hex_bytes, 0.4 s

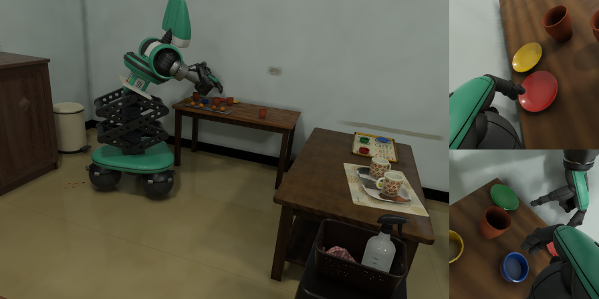R -130 581 2550, 0 100 0, 21 0 98, 79, tips 15 0 124, 24 93 125, 7 94 125, -10 41 66, -22 39 59. L -41 617 2738, 0 100 1, -98 0 21, 96, tips 15 12 123, 24 -106 124, 6 -106 125, -10 -40 66, -22 -39 59. Base. Camera 1183, 3 38 93, 100 -8 0

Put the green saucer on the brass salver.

8008008008008008002D780080080080080080080080080080080080080080080080080080080080080000080080080080080080080080080080080080080080080057298D864
